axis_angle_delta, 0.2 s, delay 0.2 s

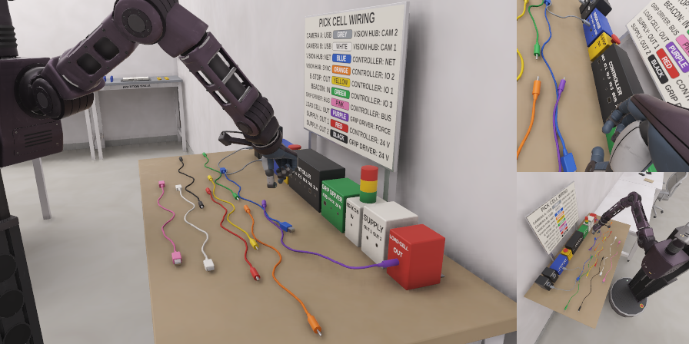R 292 -556 100, 1 -12 -99, 100 6 0, 11, tips 15 23 90, 15 56 92, 5 37 62, -8 33 56, -18 33 50. Base. Camera -502 -972 417, 82 48 -30, 50 -87 -2

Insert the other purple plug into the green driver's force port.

position: 3.2 3.5 -1.1; rotation: 0.44 -0.08 -0.89 29.8; gripper: 1.1; thumb: 0.0 0.0 0.0; index: 0.0 0.0 0.0; middle: 0.0 0.0 0.0; ring: 0.0 0.0 -0.1; little: 0.0 0.0 0.0
base: 0.0 0.0 0.0
